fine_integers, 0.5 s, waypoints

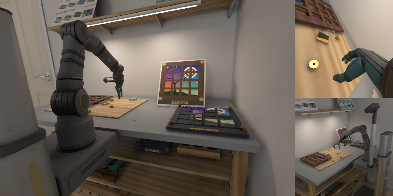R 518 84 75, 0 -1 -100, 90 44 -1, 49, tips 13 8 105, 18 70 105, 3 71 105. Base. Camera -322 -447 273, 91 36 -22, 35 -93 -6
51783,8353,7540,16537,26620,-170,4926,1274,840,10479,1757,6994,10534,318,7057,10514,0,0,0

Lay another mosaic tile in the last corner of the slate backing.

54094,22285,5636,8639,30192,-101,4942,1269,872,10478,1753,6942,10537,322,7039,10527,-1,-6,0
